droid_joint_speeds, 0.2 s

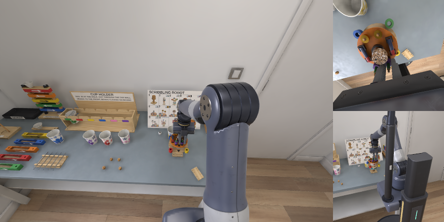R joints -11 37 87 2 68 9, 467 87 930, -19 0 -98, 1 -100 0, 17. Torso joints 493. Base. Camera 26 158 1528, 76 3 -65, 5 -100 0

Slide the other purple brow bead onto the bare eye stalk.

[0.00, 0.00, 0.00, 0.00, 0.00, 0.00, 0.71, 0.000, 0.000, 0.000, 0.00]
